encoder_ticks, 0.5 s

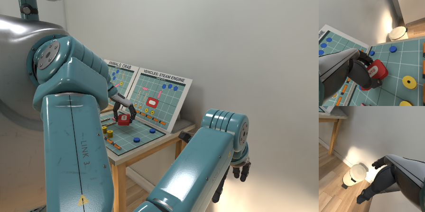R joints -28 47 43 132 57 -73 9, 350 -444 884, 0 0 -100, 100 0 0, 96, tips 15 -12 123, 21 106 124, 4 106 125. L joints 72 56 -87 112 52 -44 27, 483 181 812, 0 1 -100, -77 64 1, 50, tips 15 -14 124, 23 -79 125, 6 -79 125. Torso joints 266. Base. Camera -80 -613 1242, 67 66 -34, 71 -70 4
1727,2582,2540,3550,2700,1223,2145,96,15,-12,123,21,106,124,4,106,125,2867,2683,1056,3327,2636,1547,2357,50,15,-14,124,23,-79,125,6,-79,125,266,0,0,2048

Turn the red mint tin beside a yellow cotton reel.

1727,2583,2542,3551,2700,1222,2146,96,15,-12,123,21,106,124,4,106,125,2756,2667,1116,3457,2324,1247,2897,35,18,-52,113,22,-58,121,6,-59,119,266,0,0,2048
